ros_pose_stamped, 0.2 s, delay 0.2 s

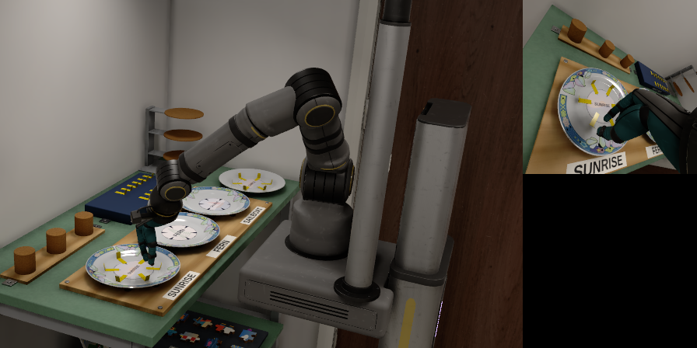R 378 184 62, -11 9 -99, 78 -60 -14, 5, tips 12 27 105, 13 52 105, 6 37 62. Base. Camera -238 1326 731, 30 -89 -34, -94 -34 8
pose: {position: {x: 0.3779, y: 0.1844, z: 0.0622}, orientation: {x: -0.895, y: -0.440, z: 0.030, w: 0.064}}
gripper: {position: 0.0051}
thumb: {thumb_x: 0.0123, thumb_y: 0.0266, thumb_z: 0.1049}
index: {index_x: 0.0131, index_y: 0.0516, index_z: 0.1055}
middle: {middle_x: 0.0055, middle_y: 0.0370, middle_z: 0.0618}
base: {forward: 0.0000, left: 0.0000, turn_left: 0.000}

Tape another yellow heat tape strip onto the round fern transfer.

pose: {position: {x: 0.3775, y: 0.1846, z: 0.0710}, orientation: {x: -0.895, y: -0.440, z: 0.030, w: 0.063}}
gripper: {position: 0.0052}
thumb: {thumb_x: 0.0123, thumb_y: 0.0263, thumb_z: 0.1049}
index: {index_x: 0.0128, index_y: 0.0514, index_z: 0.1056}
middle: {middle_x: 0.0055, middle_y: 0.0369, middle_z: 0.0619}
base: {forward: -0.0001, left: -0.0001, turn_left: 0.000}
